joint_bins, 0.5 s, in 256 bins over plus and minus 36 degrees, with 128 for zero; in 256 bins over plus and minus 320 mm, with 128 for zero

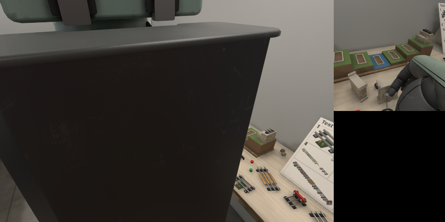R joints 33 21 88 -42 -86 103, 527 -465 102, 37 -34 -86, -67 -75 1, 24, tips 20 27 149, 20 86 150, 8 53 76, -13 52 68. Torso joints 713. Base. Camera -274 53 692, 79 -37 -50, -43 -90 -1

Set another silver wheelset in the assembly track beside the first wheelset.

128 128 128 128 128 128 19 128 128 128 128 128 128 128 128 128 128 128 128 128 148 128 128
